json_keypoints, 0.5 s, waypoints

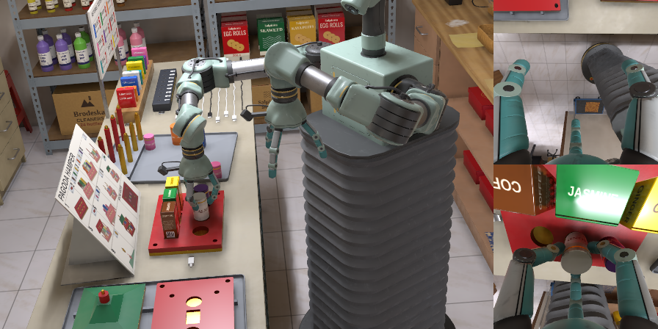R 518 -165 78, 0 0 -100, -79 -61 0, 38, tips 0 -27 146, 25 14 146, -23 13 146. L 422 163 329, 0 0 -100, 0 -100 0, 142, tips 0 82 147, 71 -41 147, -71 -41 147. Base. Camera 1207 1390 1124, -42 -77 -49, -85 52 -8
{"right": {"points": [518.2, -165.8, 198.3, 541.5, -147.8, 78.4, 495.2, -183.2, 78.2], "thumb": [0.0, -26.8, 146.0], "index": [24.6, 14.4, 146.4], "middle": [-22.7, 13.0, 146.4]}, "left": {"points": [422.5, 162.7, 448.8, 422.3, 81.7, 328.7, 422.2, 243.8, 328.8], "thumb": [0.0, 82.0, 146.6], "index": [71.1, -41.0, 146.5], "middle": [-71.1, -41.0, 146.5]}, "base": [0.0, 0.0, 0.000]}

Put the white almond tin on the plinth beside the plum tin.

{"right": {"points": [517.9, -165.8, 183.7, 535.3, -152.3, 63.8, 500.8, -178.7, 63.6], "thumb": [0.0, -17.1, 142.2], "index": [9.7, 6.3, 140.4], "middle": [-9.0, 5.8, 140.9]}, "left": {"points": [422.4, 162.6, 448.8, 422.3, 81.6, 328.8, 422.2, 243.7, 328.8]}}
